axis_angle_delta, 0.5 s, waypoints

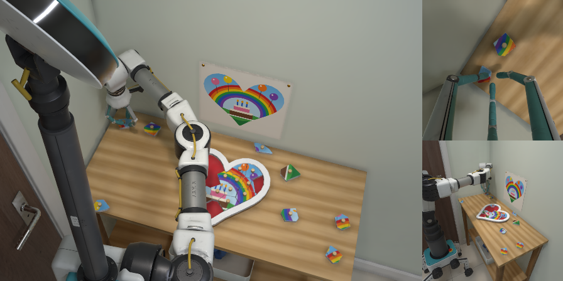R 677 166 60, 12 0 -99, -99 -1 -12, 21, tips 0 -17 200, 15 8 200, -15 8 200. Base. Camera -310 -299 1472, 56 9 -82, 19 -98 2

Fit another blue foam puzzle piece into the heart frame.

position: 1.9 2.4 -1.0; rotation: 0.14 -0.99 0.00 1.7; gripper: 2.1; thumb: 0.0 0.0 0.0; index: 0.0 0.0 0.0; middle: 0.1 0.0 0.0
base: 0.0 0.0 0.0
